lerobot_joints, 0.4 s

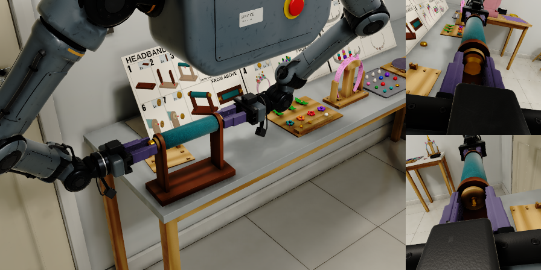R joints 11 52 -64 81 -30 59 5, 270 -155 175, 2 100 0, 100 -2 1, 35. L joints 12 45 -64 82 -32 51 5, 276 80 175, -2 -100 0, -100 2 -1, 29. Torso joints 620. Base. Camera -713 546 909, 70 -45 -55, -56 -83 -3
{"right_j1.pos": 10.8, "right_j2.pos": 52.0, "right_j3.pos": -64.2, "right_j4.pos": 81.2, "right_j5.pos": -29.9, "right_j6.pos": 59.4, "right_j7.pos": 4.7, "right_grip.pos": 37, "left_j1.pos": 12.0, "left_j2.pos": 44.6, "left_j3.pos": -63.6, "left_j4.pos": 82.3, "left_j5.pos": -31.9, "left_j6.pos": 51.3, "left_j7.pos": 5.0, "left_grip.pos": 31, "t1.pos": 619.7, "forward.pos": 0.0, "left.pos": 0.0, "turn_left.pos": 0.0}

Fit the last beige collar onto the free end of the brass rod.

{"right_j1.pos": 10.8, "right_j2.pos": 52.0, "right_j3.pos": -64.2, "right_j4.pos": 81.2, "right_j5.pos": -29.9, "right_j6.pos": 59.4, "right_j7.pos": 4.8, "right_grip.pos": 53, "left_j1.pos": 12.0, "left_j2.pos": 44.6, "left_j3.pos": -63.6, "left_j4.pos": 82.3, "left_j5.pos": -31.9, "left_j6.pos": 51.3, "left_j7.pos": 5.0, "left_grip.pos": 47, "t1.pos": 619.7, "forward.pos": 0.1, "left.pos": 0.0, "turn_left.pos": 0.0}
